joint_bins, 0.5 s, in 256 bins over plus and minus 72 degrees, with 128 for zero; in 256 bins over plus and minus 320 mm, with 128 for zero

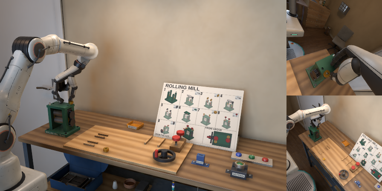R joints -3 31 72 -7 117 -159, 598 142 180, 0 0 -100, -51 86 0, 25, tips 18 46 175, 34 92 178, 9 93 178, -14 58 94, -30 55 85. Torso joints 501. Base. Camera -478 -842 609, 87 41 -28, 43 -90 0

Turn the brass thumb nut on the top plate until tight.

131 118 143 129 124 125 61 129 126 128 128 128 128 128 128 128 128 128 128 128 128 128 128 128 128 128
